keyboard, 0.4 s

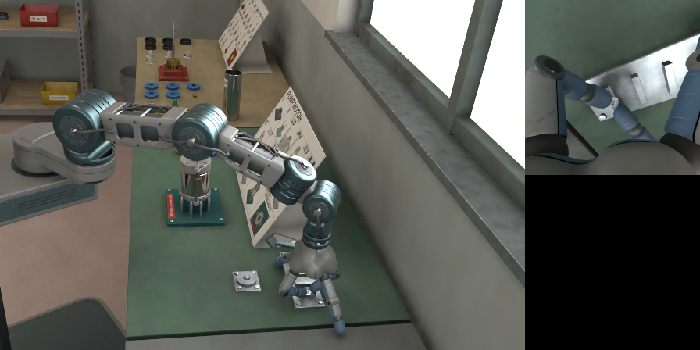R 176 919 1039, 0 100 0, 86 0 51, 11, tips 0 -15 127, 124 0 138, 0 15 126, -124 0 138. Base. Camera 919, 4 50 86, 100 -8 0

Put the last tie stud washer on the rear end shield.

> x9 thumb 0 4 0 middle 0 -4 0
